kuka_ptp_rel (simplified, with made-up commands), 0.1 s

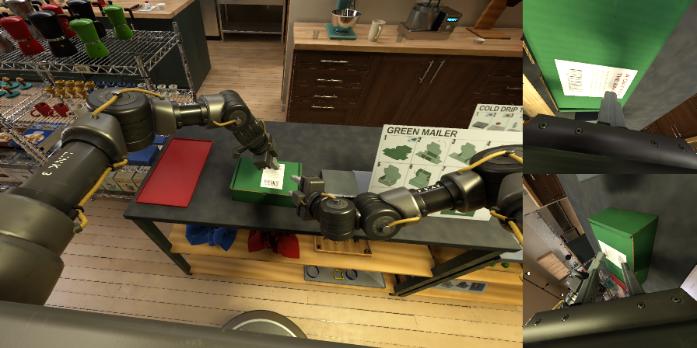R joints 78 28 -122 126 18 -70 13, 519 -53 142, 77 39 -51, -56 3 -83, 40. L joints 85 12 -101 73 -49 2 57, 631 5 103, 17 -43 -89, 98 -4 21, 0. Torso joints 764. Base. Camera 128 8 656, 64 6 -77, 10 -100 0

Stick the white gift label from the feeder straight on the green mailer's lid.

R: PTP_REL {A1 0.51, A2 2.46, A3 -0.46, A4 1.29, A5 0.50, A6 1.27, A7 -1.06}
L: PTP_REL {A1 -0.37, A2 0.13, A3 -0.10, A4 0.29, A5 0.26, A6 -0.38, A7 -0.02}
